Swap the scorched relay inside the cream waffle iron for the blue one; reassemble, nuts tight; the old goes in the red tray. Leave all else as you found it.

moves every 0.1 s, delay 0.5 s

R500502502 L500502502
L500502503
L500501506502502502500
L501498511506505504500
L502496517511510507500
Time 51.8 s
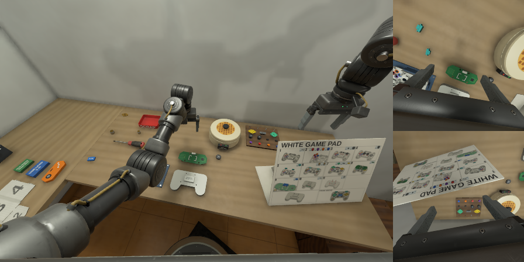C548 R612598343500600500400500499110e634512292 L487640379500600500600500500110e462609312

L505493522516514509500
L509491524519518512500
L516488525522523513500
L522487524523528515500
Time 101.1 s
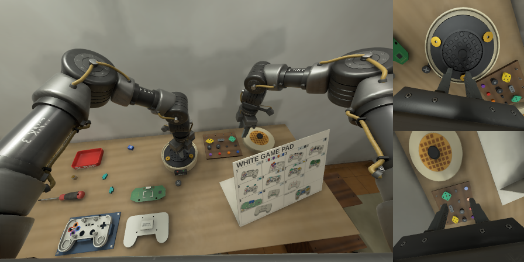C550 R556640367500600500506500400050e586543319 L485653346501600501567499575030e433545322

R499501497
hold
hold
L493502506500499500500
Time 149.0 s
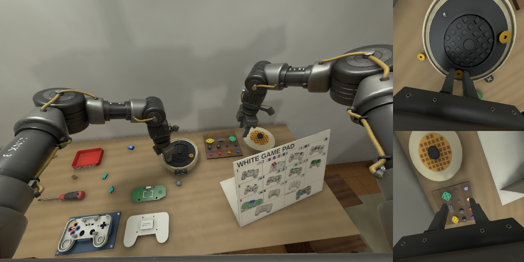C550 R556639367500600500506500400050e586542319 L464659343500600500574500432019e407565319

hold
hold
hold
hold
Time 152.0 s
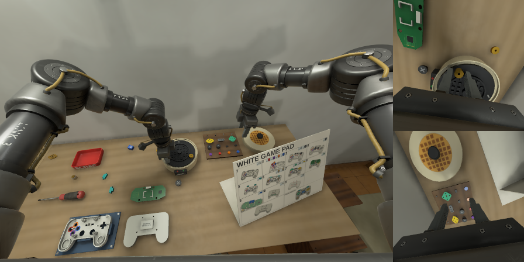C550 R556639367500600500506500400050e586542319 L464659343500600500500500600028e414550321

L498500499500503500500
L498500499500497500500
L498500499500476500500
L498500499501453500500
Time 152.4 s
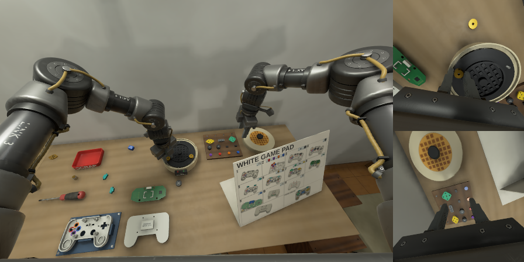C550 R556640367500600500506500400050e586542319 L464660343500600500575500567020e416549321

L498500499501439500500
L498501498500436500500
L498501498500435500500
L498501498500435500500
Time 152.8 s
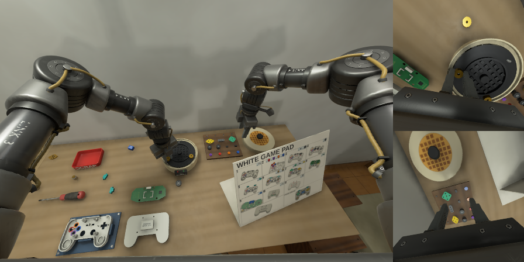C550 R556640367500600500506500400050e586542319 L464660343500600500576500564019e416548321

L498501498500436500500
L498501497500436500500
L498501497500436500500e519514503
L498501497500435500500
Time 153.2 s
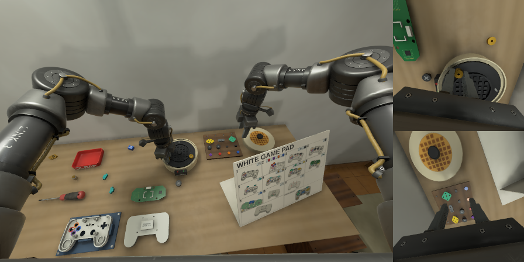C550 R556640367500600500506500400050e586542319 L464660343500600500504500600019e413554321

L498501497500435500500
L499501497500435500500e522513503
L499501497500435500500e524506504
L499501497499436500500e526503505
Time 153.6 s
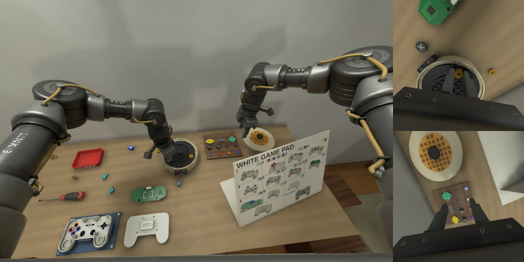C550 R556640367500600500506500400050e586542319 L464660343500600500425500567019e409561320

L499501497499436500500e525500505
L499501497500436500500e524501505
L499501497500436500500e526500506
L499501497500436500500e526499506
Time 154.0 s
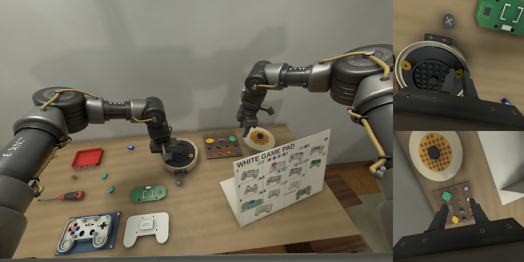C550 R556639367500600500506500400050e586542319 L464659343500600500401500483019e407565319

L500501497500435500500e525500505
L500501498500435500500e525502505
L500501498500436499500e523502505
L500501498500436499500e523500505
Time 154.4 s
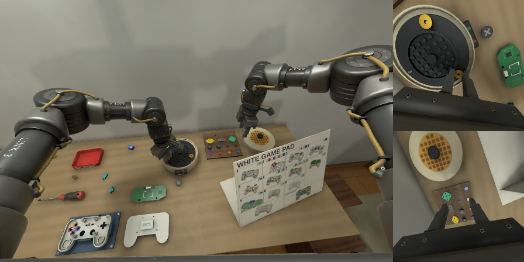C550 R556640367500600500506500400050e586542319 L464659343499600500450500413019e408566319

L500501498500435500500e522501504
L499501498500439500510
L499501498500461500509
hold
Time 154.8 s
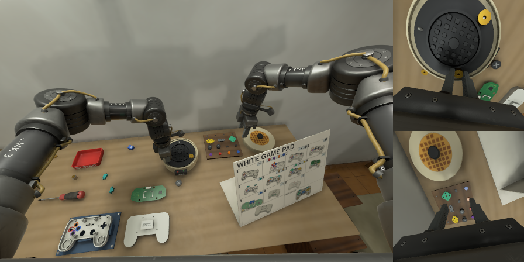C550 R556640367500600500506500400050e586542319 L464659343499600500536500407019e408566319

L499501499500498500500
hold
hold
L498501498
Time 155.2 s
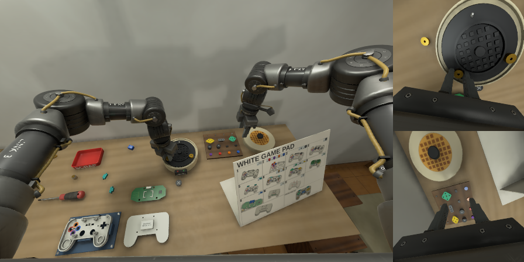C550 R556640367500600500506500400050e586542319 L464659343500600500594500465028e407567319

hold
hold
hold
L498501498500525500500
L498501498500549500500e528486508
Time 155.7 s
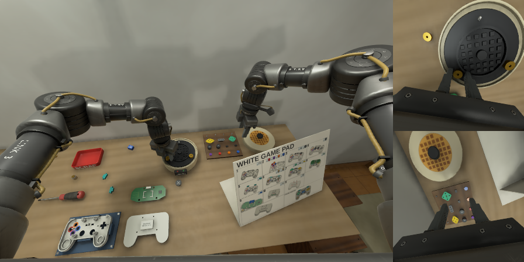C550 R556640367500600500506500400050e586542319 L464659343500600499596500470028e407568319

L498501498500563500500
L498500499500564500500
L498501498500565500500
L498501499500565500500e532484507
L498501498500564500500
L498500499500564500500
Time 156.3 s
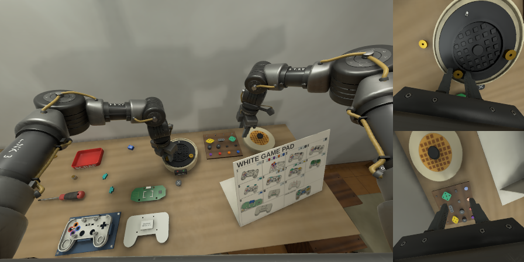C550 R556639367500600500506500400050e586542319 L464659343500600499581499442028e407566319

L498501498500565500500
L498501498500565500500e533487506
L498501499500564500500
L497501499500564500500e527494505
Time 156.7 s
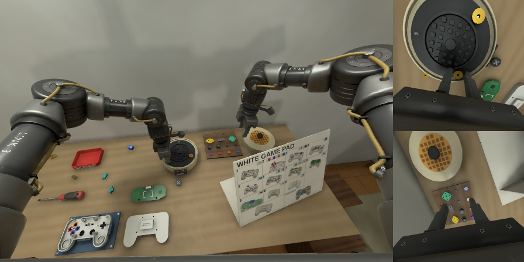C550 R556639367500600500506500400050e586542319 L464659343500600499507499400028e410559320

L498501499500564500500e524501504
L497501498500564500500e521503504
L497501498500565500500e523503503
L497502498500565500500e521503504
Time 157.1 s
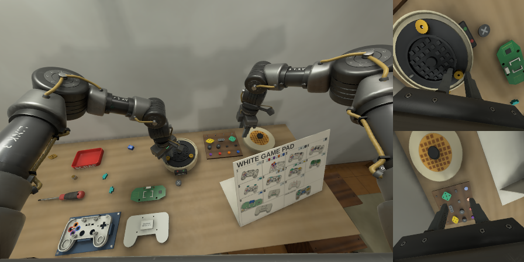C550 R556640367500600500506500400050e586542319 L464659343499600499427499432028e413553321

L498502498500565500500e521504504
L498500499500565500500e522504503
L498501498500565500500e522504503
L498501499500564500500e521504504
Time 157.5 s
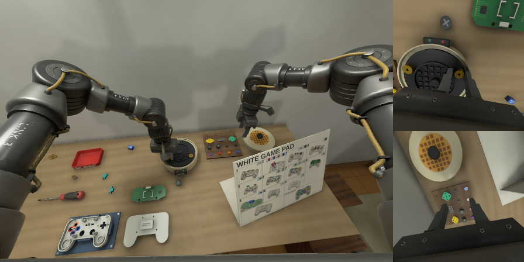C550 R556640367500600500506500400050e586542319 L464659343499600500401499513028e415550321

L498501499500564500500e521503504
L498501499500564500500e524503503
L498502498500565500500
L498501498500560500472
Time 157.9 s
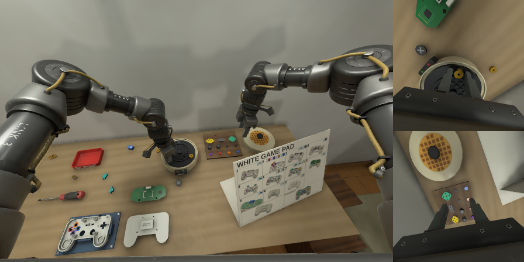C550 R556640367500600500506500400050e586542319 L464659343500600500449500586028e415550321

L498501498500539500500
L498501498500517500500
hold
L498501499500497500500
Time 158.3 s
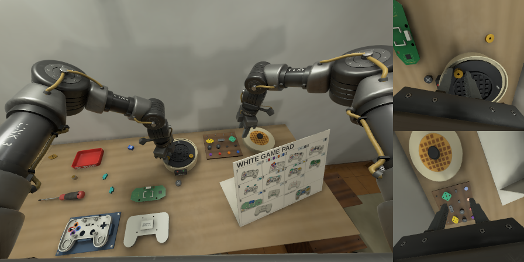C550 R556640367500600500506500400050e586542319 L464659343500600500534500594028e414550321

L498501499500476500500
L498501499500452500500
L498501499500438500500
L498501499500436500500
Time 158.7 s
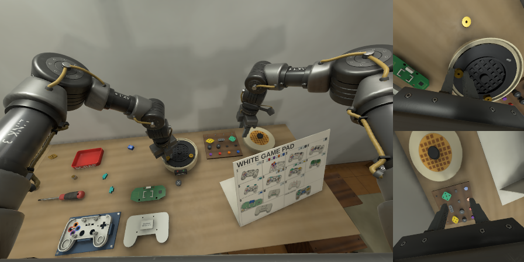C550 R556639367500600500506500400050e586542319 L464659343500600500579500561020e417547322

L498501499501436500500
L498501498500435500500
L498501498500436500500e518516503
L498501497500436500500
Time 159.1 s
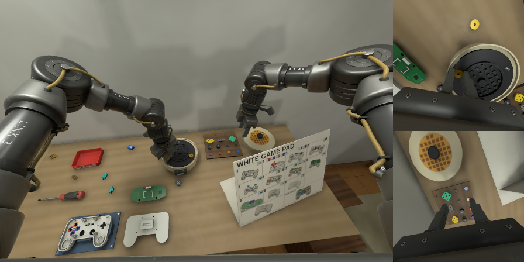C550 R556639367500600500506500400050e586542319 L464659343500600500557500582019e415549321

L498501497500436500500
L498501497500435500500
L498501497500436500500
L499501497500436500500
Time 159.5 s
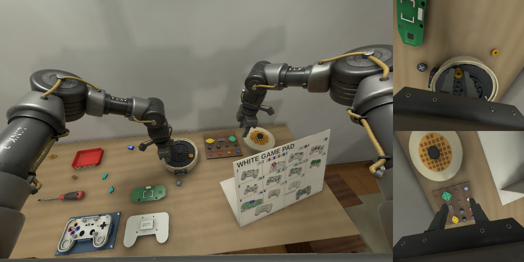C550 R556639367500600500506500400050e586542319 L464659343500600500473500596019e411556321

L499501497500435500500e525506505
L499501497499435500500
L499501497499436500500e526498506
L500501497500436500500e525501505
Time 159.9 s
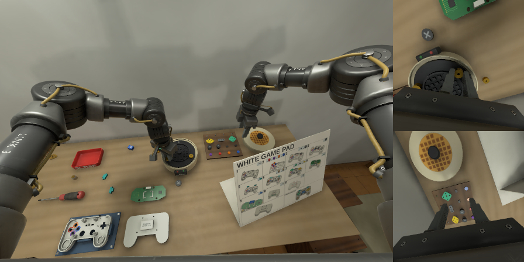C550 R556640367500600500506500400050e586542319 L464659343500600500408500539019e408562319

L500501497500435500500e526496506
L500502497500436500500
L500502498499436500500e525500505
L499502498500435500500e524501505
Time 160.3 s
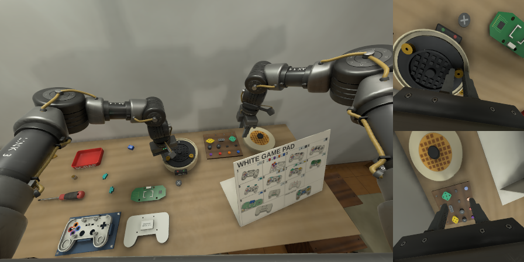C550 R556639367500600500506500400050e587542319 L464659343500600500412500453019e408565319

L499502498500435500500e526499506
L499502498500435500500e522502504
L499502499500436500500e524499505
L499502499500440499510
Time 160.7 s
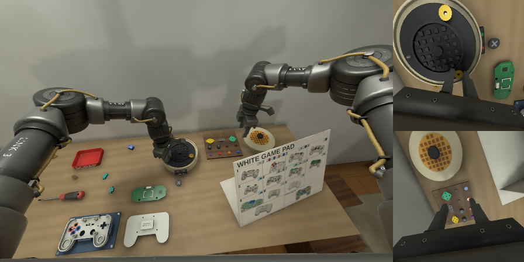C550 R556640367500600500506500400050e586542319 L464659343500600500480500402019e408566319

L499502499500461499509
hold
hold
hold
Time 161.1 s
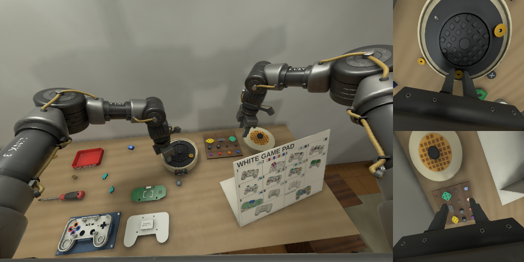C550 R556639367500600500506500400050e586542319 L464659343500600500564500423019e407566319

hold
hold
hold
hold
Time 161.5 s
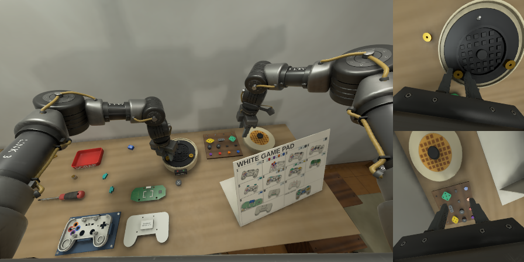C550 R556639367500600500506500400050e586542319 L464659343501600500595499470028e407567319

L498501498500524501500
L498501498500549501500e530486508
L499500498500563500500
L499500499500564500500
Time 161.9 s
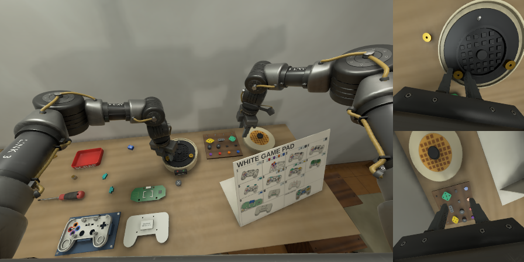C550 R556639367500600500506500400050e586542319 L464659343501600500595499469028e406567319

L498501498500565500500e530487507
L498501499500565500500
L498501498500564500500e533485507
L498501498500565500500
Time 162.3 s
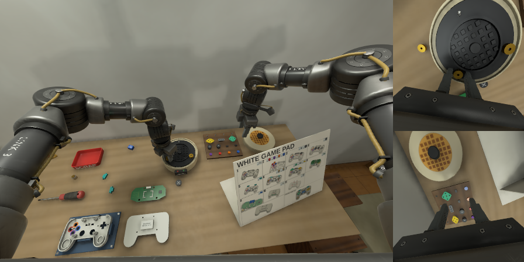C550 R556639367500600500506500400050e586542319 L464659343500600499574500433028e408565319

L497501498500565500500
L498501499500565500500e533486506
L498501499500564500500
L498501499500565500500e529495504
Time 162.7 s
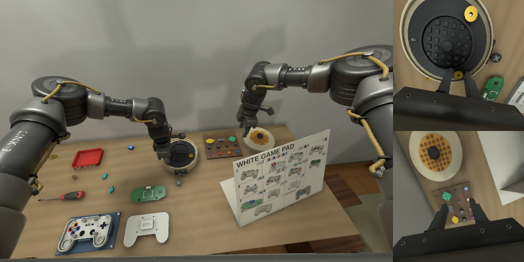C550 R556640367500600500506500400050e586542319 L464659343500600499495499400028e410559320

L498501498500565500500e522505503
L497501498500565500500e519507503
L497501498500565500500e520504504
L497502498500564500500e520505504
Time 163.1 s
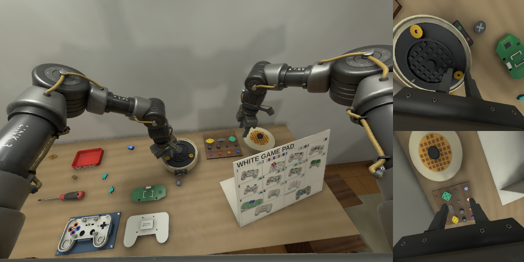C550 R556640367500600500506500400050e586542319 L464659343499600499419499441028e414552321

L498501499500564500500
L498501499500564500500e521503504
L499500499500565500500e519506504
L498502498500564500500
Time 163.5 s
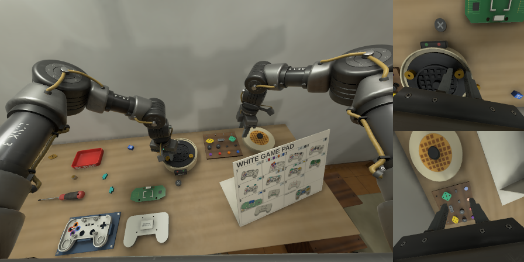C550 R556640367500600500506500400050e586542319 L464659343499600500403499526028e415550321

L498502498500565500500e523505503
L498501499500565500500
L497501498500565500500e521504503
L498500499500561500472
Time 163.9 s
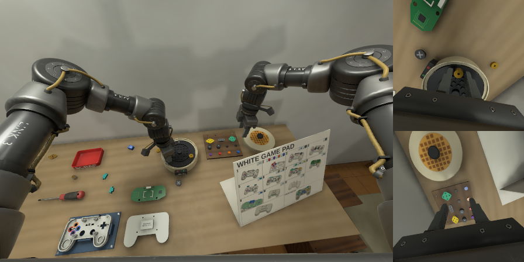C550 R556640367500600500506500400050e586542319 L464659343500600500459500591028e415550321

L497501498500539500500
L498501499
hold
L498501499500497500500
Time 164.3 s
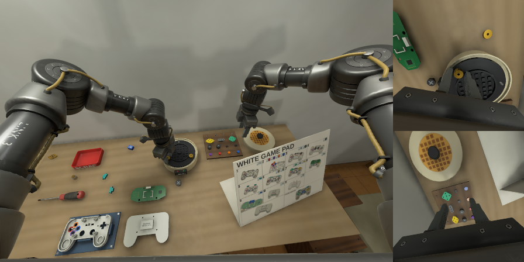C550 R556639367500600500506500400050e586542319 L464659343500600500545500589028e415550321

L498501499500476500500
L498501499500453500500
L498501499500438500500
L498501499500436500500
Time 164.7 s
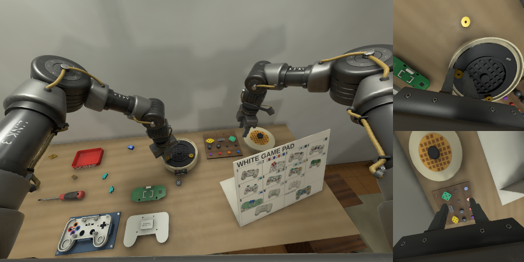C550 R556639367500600500506500400050e586542319 L464659343500600500580500560020e416548322

L498501499500436500500
L498501498500435500500
L498501498500436500500
L498501498500435501500
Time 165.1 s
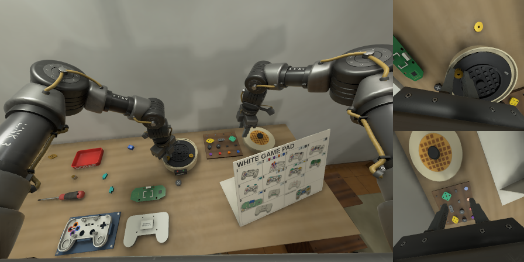C550 R556639367500600500506500400050e586542319 L464659343500600500549500587020e414550321

L499501498500435501500
L499501497500436500500e521513503
L499501497500436500500
L499501497500436500500e523506504
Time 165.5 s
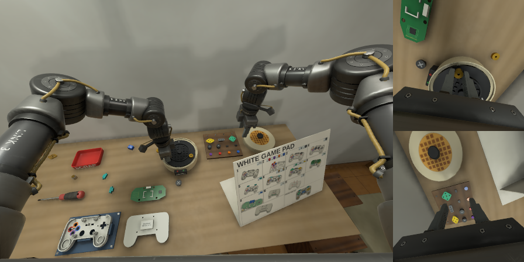C550 R556639367500600500506500400050e586542319 L464659343500600500463500593020e410557320

L499501497500435500500
L499501497500436500500e524499505
L499501497500436500500e524499505
L500501497500436500500e526497506
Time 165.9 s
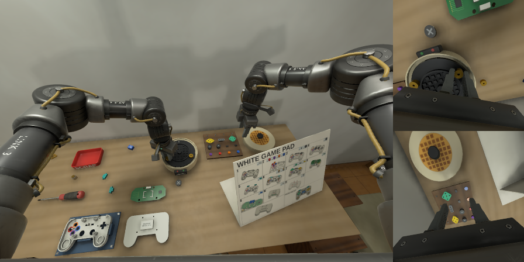C550 R556639367500600500506500400050e586542319 L464659343500600500405500530020e408564319

L500501497500436500500e525502505
L500501497500436500500e525501505
L500502497500436500500e525503505
L500502497500435500500e524500505
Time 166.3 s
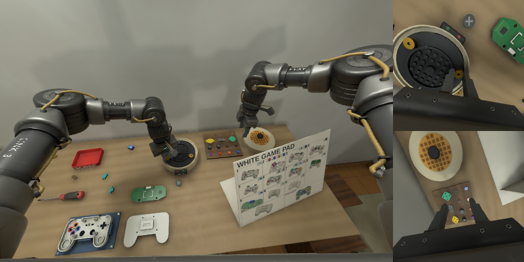C550 R556639367500600500506500400050e586542319 L464659343500600500417500445020e407566319

L500502498500436500500e522502504
L500502498500436499500e523500505
L500502498500435499500e523502505
L500501498500440500500e524499505
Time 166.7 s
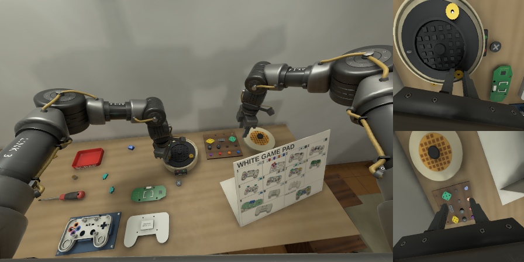C550 R556640367500600500506500400050e587542319 L464659343500600500490500400020e408566319

L499500498500460500500
L500501498
hold
hold
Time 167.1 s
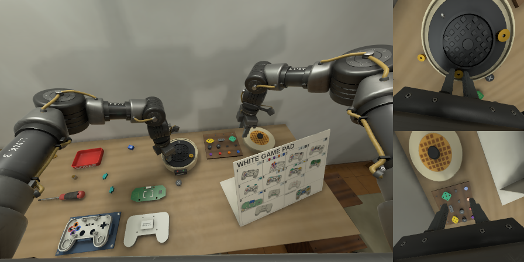C550 R556639367500600500506500400050e586542319 L464659343500600500571500430020e407566319

hold
hold
hold
L499497498
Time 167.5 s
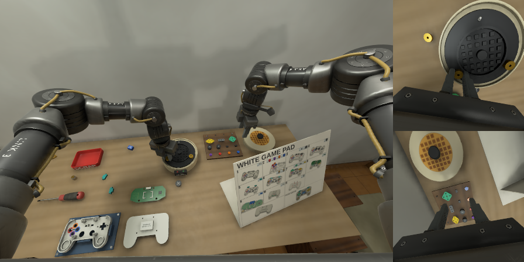C550 R556640366500600500506500400050e586542318 L464659342500600499595500470019e407566318

L499493498500502500500
L498489496500510500500
L495490493500520500500e520486506
L493492490500532500500e520485506
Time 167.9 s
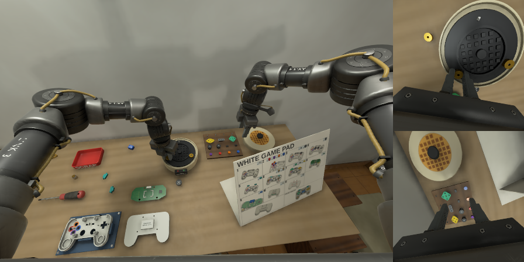C550 R556639367501600500506500400050e587542320 L465658344500600500595500469019e408566320

L492495488500541500500e518486505
L492498488500546500500e518489505
L492501488500548500500e518491505
L493500488500549500500e520489506
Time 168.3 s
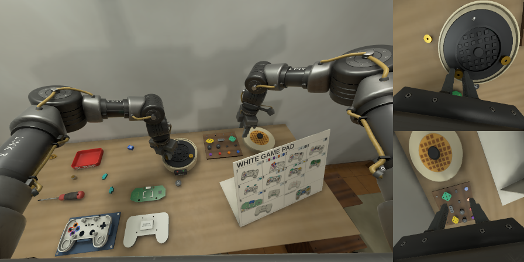C550 R556640367500600500506500400050e586542319 L464655342500600500592500461019e406564319

L493500487500549500500
L493501487500550500500
L492502487500550500500
L492503487500550500500
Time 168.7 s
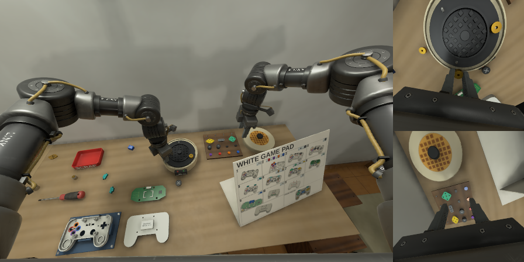C550 R556640367500600500506500400050e586542320 L462653339500600500557500418019e404558319

L492505487500550500500e520492506
L492508487500550500500
L493512488501549500500
L493519488501549500500
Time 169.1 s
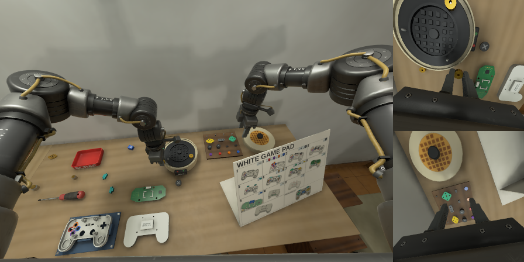C550 R556640367500600500506500400050e586542319 L460653334500600499493499400019e403554319

L493526488500546500500
L494532491500534500500e520523505
L496534494500520500500e520530504
L497529497501509500500
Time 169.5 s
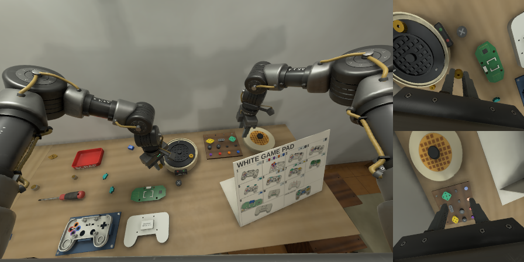C550 R556640367500600500506500400050e586542319 L457655330500600499431499428019e402551319

L498522499
L498515499
L499510498
L499505499500499500500
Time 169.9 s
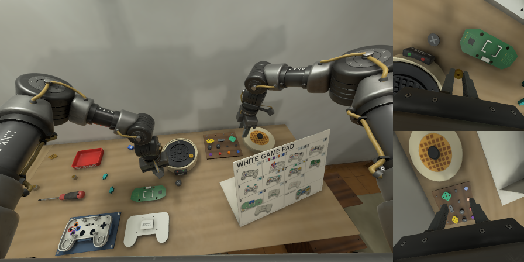C550 R556640367500600500506500400050e586542319 L455665326500600499403500474019e403556319

L498502499500499500511
hold
L498501499500501500500
hold
